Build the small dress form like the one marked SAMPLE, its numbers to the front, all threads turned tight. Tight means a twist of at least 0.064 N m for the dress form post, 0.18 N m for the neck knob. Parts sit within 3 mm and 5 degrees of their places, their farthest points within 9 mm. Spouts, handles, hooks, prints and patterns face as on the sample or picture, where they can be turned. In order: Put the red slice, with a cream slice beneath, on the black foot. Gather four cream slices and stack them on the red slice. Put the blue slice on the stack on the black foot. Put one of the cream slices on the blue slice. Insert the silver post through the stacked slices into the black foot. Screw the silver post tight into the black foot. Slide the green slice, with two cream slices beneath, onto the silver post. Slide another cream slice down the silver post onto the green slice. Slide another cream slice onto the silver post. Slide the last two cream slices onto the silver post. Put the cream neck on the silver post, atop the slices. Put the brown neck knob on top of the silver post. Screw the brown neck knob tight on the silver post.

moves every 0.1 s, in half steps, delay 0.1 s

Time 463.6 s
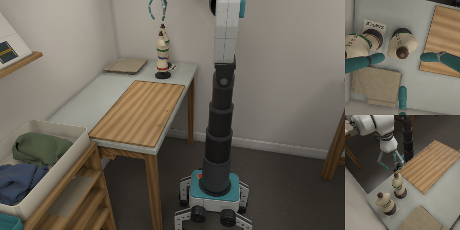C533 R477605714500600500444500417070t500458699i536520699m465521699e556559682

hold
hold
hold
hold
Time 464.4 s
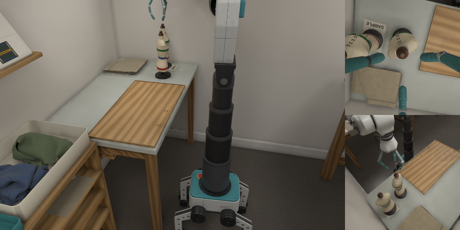C533 R477605714500600500444500417070t500458699i536520699m465521699e556559682

done
